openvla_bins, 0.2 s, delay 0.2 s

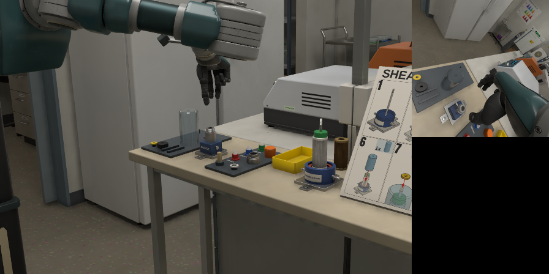R 12 -109 1486, 8 96 26, 27 -27 92, 64, tips 15 7 125, 24 86 126, 6 86 125, -10 40 66, -21 39 60. Base. Camera 462, -4 -96 -27

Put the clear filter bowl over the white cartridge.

111 125 146 128 127 131 170 128 128 128 128 128 128 128 128 128 128 128 128 128 128 128 128 128 128
